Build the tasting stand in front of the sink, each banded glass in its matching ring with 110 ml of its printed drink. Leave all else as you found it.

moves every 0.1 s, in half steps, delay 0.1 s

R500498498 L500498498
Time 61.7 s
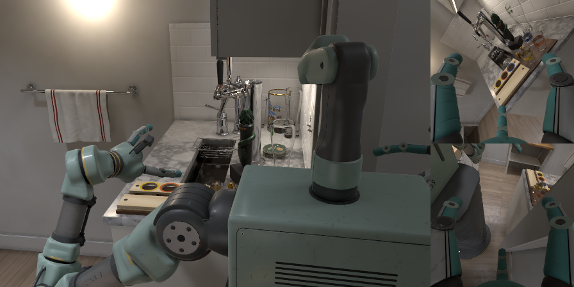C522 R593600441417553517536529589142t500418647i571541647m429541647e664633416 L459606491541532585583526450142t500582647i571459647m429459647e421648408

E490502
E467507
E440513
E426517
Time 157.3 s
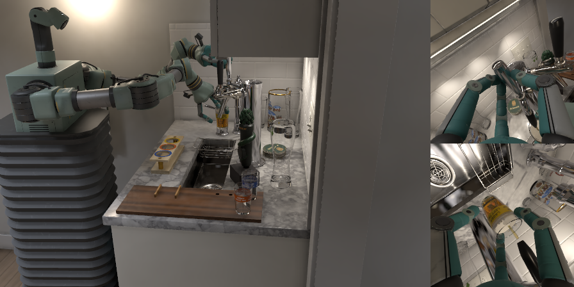C522 R502623652557578528569437535066t500447647i532514652m467514653e440582571 L512572651578514438438499422013t500525647i504493647m492493645e428611722

hold
R496496496
hold
hold
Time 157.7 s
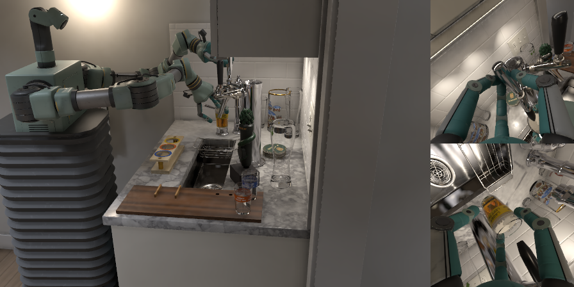C522 R502623652557578528569437535066t500447647i532514652m467514653e440582571 L513572650576525440438500422013t500526646i504493646m492494645e430604721

hold
hold
hold
hold
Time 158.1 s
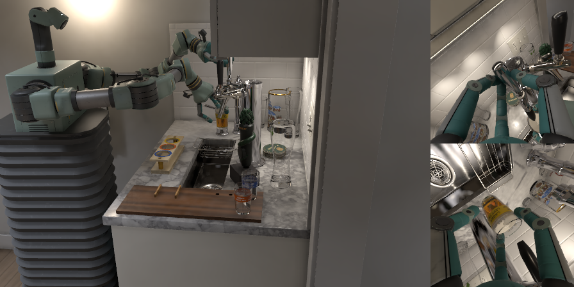C522 R502623652557578528569437535066t500447647i532514652m467514653e440583570 L513572650576525440438500422013t500526646i504493646m492494645e430604721

L498498496
hold
hold
hold
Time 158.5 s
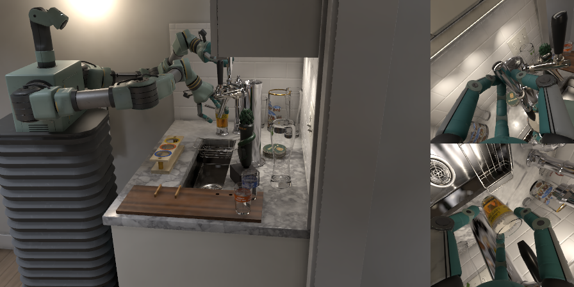C522 R502623652557578528569437535066t500447647i532514652m467514653e440583570 L513572650576525440438500422013t500526646i504493646m492494645e430604721

hold
L496496496500500500500
hold
hold
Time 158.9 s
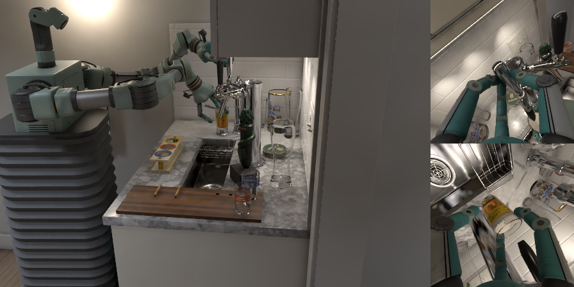C522 R502623652557578528569437535066t500447647i532514652m467514653e440583570 L513572650576525440438500422013t500526646i504493646m492494645e430604721

hold
hold
hold
Li494518491
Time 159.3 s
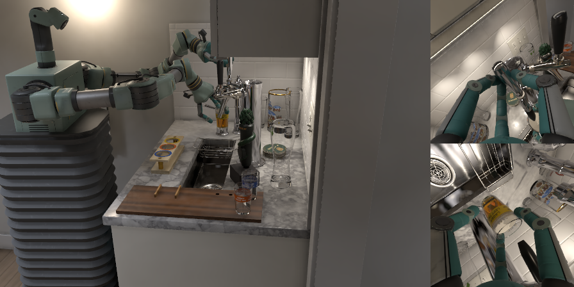C522 R502623652557578528569437535066t500447647i532514652m467514653e440582570 L513572650576525440438500422013t500526646i504493646m492494645e430604721

Li495518491m505516493
Lt500485494i495512494m504510495
L498496492t500495499i499504499m500503499
L500496490t500501500i501500500m498500500
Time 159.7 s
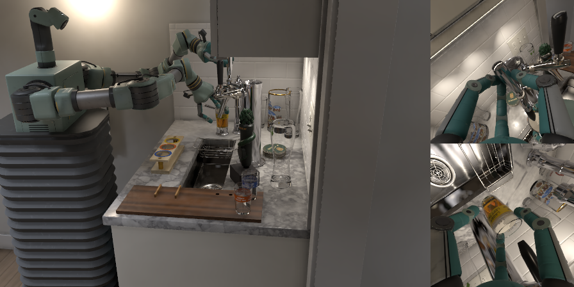C522 R502623652557578528569437535066t500447647i532514652m467514653e440582570 L513572650576525440438500422014t500526646i504493646m492494645e430604721

L500496488t500502500i503499500m497499500
Lt500503500i504499500m497499500
Lt500504499i505499500m495498500
Lt500512500i522492500m482491501
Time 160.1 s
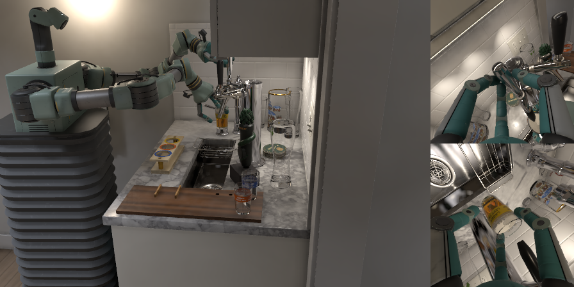C522 R502623652557578528569437535066t500447647i532514652m467514653e440582571 L513572650576525440438500422019t500528647i506490646m489492645e430604720

Lt500515500i532487499m473487501
Lt500510500i528490498
Lt500502500i511496500m491496501
R494494498 Lt500496500i500501501m500500501
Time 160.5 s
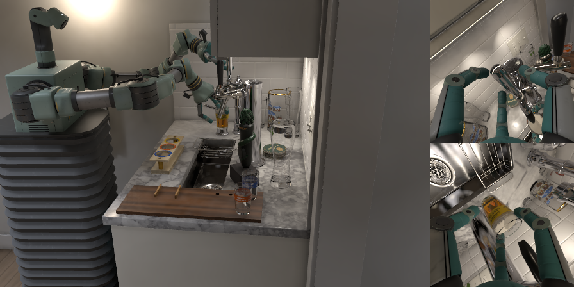C522 R502623651557578528569437535066t500447647i532514652m467514653e440582570 L513572649576525440438500422064t500542646i533480646m467481646e430604720

R484494492
R472494487 L498498498t500497500m502501500
R456494479
R442492477500502500500 L492496498
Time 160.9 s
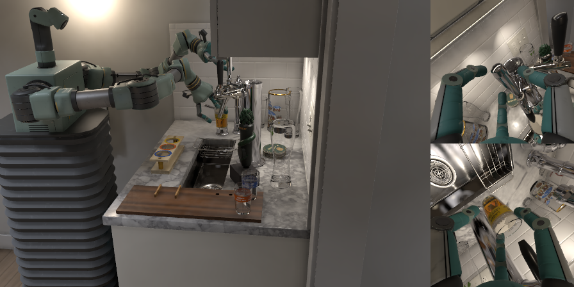C522 R500623651557578528569437535066t500447647i532514652m467514653e440582569 L513572649576525440438500422061t500539647i533481647m466481647e430604720

R428494477 L476492510
R416496482 L457486529498500498500
R404500488498502500500 L433480551496500496500
R396504496 L417476564
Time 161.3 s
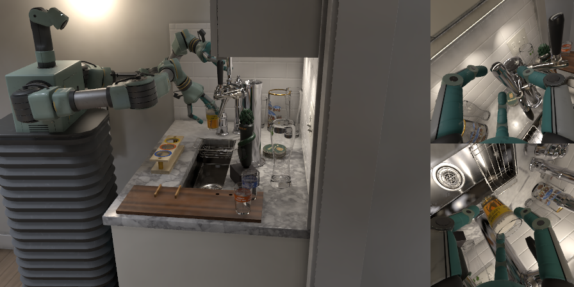C522 R492623648557578527569437535066t500447647i532514652m467514653e440580564 L512572650576525440438500422060t500538647i533481647m467481646e429604723

R392506502 L411476566496500496500
R390508504 L421478558496500496500
R392510504500502502500 L445484537
R394510504
